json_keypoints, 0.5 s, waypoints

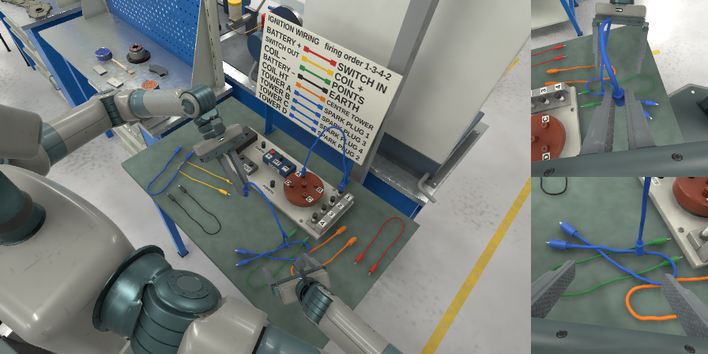R 393 -282 71, 45 54 -71, 76 -65 0, 120. L 448 -109 282, -22 -61 -76, -93 36 -2, 14. Base. Camera 31 -410 1005, 53 30 -80, 49 -87 1
{"right": {"points": [338.7, -346.8, 155.9, 339.8, -236.9, 71.1, 446.6, -327.0, 70.8]}, "left": {"points": [473.3, -35.7, 373.5, 431.4, -103.0, 281.7, 463.6, -115.2, 282.5]}, "base": [0.0, 0.0, 0.000]}

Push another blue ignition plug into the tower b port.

{"right": {"points": [338.6, -347.2, 155.8, 339.7, -237.2, 71.0, 446.5, -327.4, 70.7]}, "left": {"points": [480.6, -23.3, 322.5, 441.6, -99.6, 237.8, 460.4, -106.5, 237.8]}, "base": [0.0, -0.2, 0.000]}
